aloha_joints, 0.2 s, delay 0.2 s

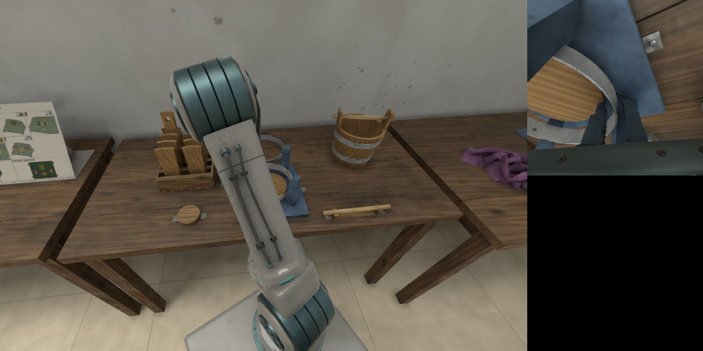R joints -9 27 -20 119 -30 23 62, 534 -145 74, 20 -38 -90, 70 70 -14, 20. Torso joints 465. Base. Camera -7 108 678, 60 -36 -71, -52 -85 0
[-0.149, 0.478, -0.348, 2.071, -0.524, 0.401, 1.083, 0.18, 0.465, 0.000, 0.000, 0.000]

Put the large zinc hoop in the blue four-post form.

[-0.137, 0.424, -0.331, 2.057, -0.506, 0.465, 1.043, 0.21, 0.465, 0.000, 0.000, 0.000]
